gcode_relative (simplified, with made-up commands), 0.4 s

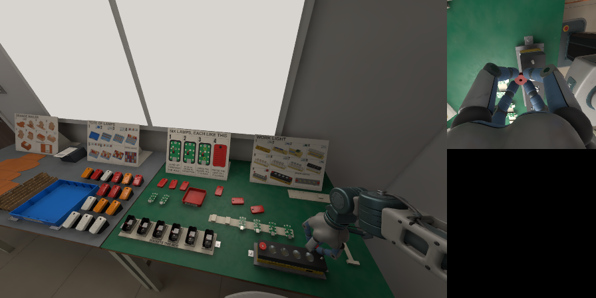R 326 -119 113, 1 0 -100, -59 81 0, 20, tips 0 -20 157, 18 0 158, 0 19 157, -21 0 158. Base. Camera 27 176 711, 81 13 -57, 15 -99 0

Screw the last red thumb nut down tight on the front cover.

G91 G1 X-25.3 Y-10.0 Z4.7 A0.1 B0.4 C12.0 S5.1
M100 (middle) -1.0 0.0 0.0
